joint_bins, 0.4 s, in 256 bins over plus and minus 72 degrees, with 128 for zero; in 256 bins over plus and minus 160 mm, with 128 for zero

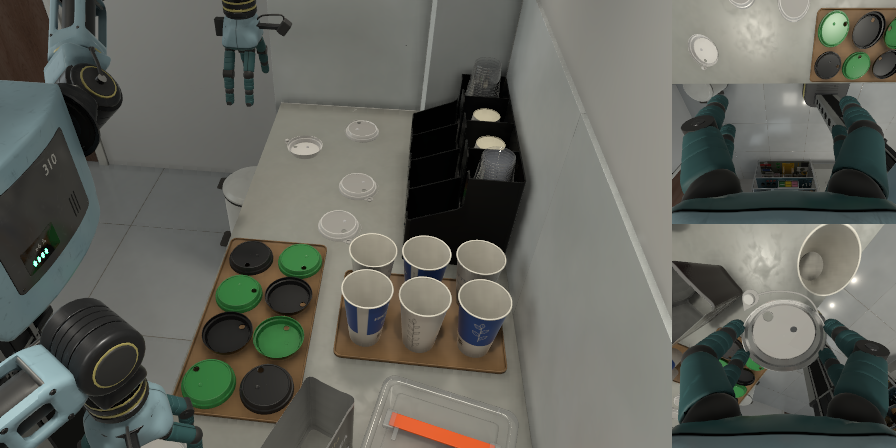R joints 112 78 -103 137 -81 93 25, 335 -254 219, 1 0 -100, -83 -56 0, 81, tips 19 -48 131, 19 49 132, -19 49 132, -19 -49 132. L joints 43 125 -28 120 -58 94 -80, 291 438 336, 0 0 -100, 0 -100 0, 112, tips 19 66 131, 19 -66 131, -19 -66 131, -19 66 131. Torso joints 807. Base. Camera 587 -521 855, -10 74 -67, 99 13 0

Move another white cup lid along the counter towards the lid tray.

128 128 128 128 128 128 128 151 128 128 128 128 128 128 128 128 128 128 128 128 128 128 128 128 128 128 128 255 128 128 128 128 128 128 128 128 128 128 128 128 128 128 219 128
